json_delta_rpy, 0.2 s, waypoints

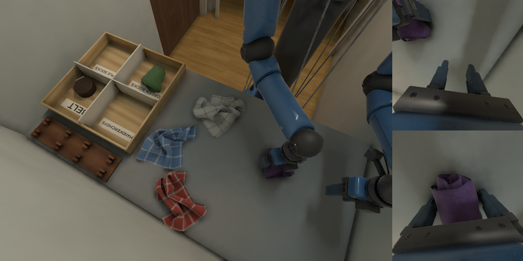R 418 48 18, 0 1 -100, -46 89 0, 92. L 477 208 116, 0 -10 -99, -6 99 -10, 41. Base. Camera 660 -139 731, -33 -17 -93, -36 93 -4

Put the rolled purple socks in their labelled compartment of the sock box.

{"right": {"position": {"x": 0.0, "y": -0.1, "z": -0.1}, "rotation": {"roll": 0.1, "pitch": 0.0, "yaw": 0.0}, "grip": 0.89}, "left": {"position": {"x": -0.1, "y": -0.1, "z": 0.1}}}
